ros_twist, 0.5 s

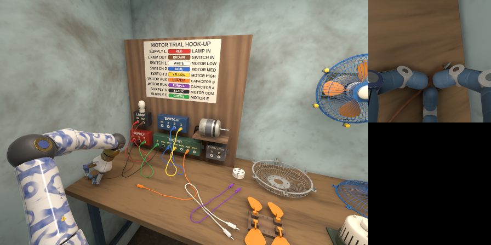R 395 355 6, -22 52 -83, 63 72 28, 9, tips 0 -11 132, 12 6 132, -11 7 132. Base. Camera -66 -306 547, 88 35 -33, 37 -93 2

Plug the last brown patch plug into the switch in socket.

twist: {linear: {x: 0.000, y: 0.001, z: 0.015}, angular: {x: 0.00, y: 0.00, z: 0.00}}
gripper: {position: 0.000}
thumb: {thumb_x: 0.000, thumb_y: 0.000, thumb_z: -0.002}
index: {index_x: 0.002, index_y: 0.002, index_z: 0.002}
middle: {middle_x: 0.002, middle_y: -0.002, middle_z: -0.002}
cmd_vel: {linear: {x: 0.000, y: 0.000}, angular: {z: 0.000}}
